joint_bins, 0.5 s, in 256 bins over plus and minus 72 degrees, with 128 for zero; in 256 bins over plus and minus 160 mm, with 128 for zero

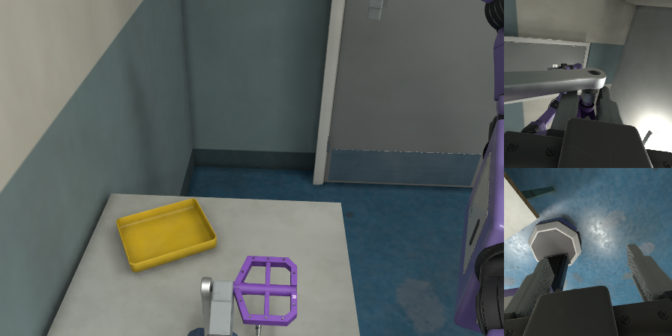R joints 168 43 36 68 57 164 115, 427 -404 432, 0 0 -100, 0 -100 0, 94. L joints 151 100 19 97 52 -89 6, 469 375 250, 30 -81 51, -17 48 86, 25. Torso joints 617. Base. Camera 255 780 811, 31 -74 -60, -92 -39 1

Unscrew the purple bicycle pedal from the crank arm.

127 128 128 128 128 128 128 255 113 122 180 126 49 126 193 92 128 128 128 128
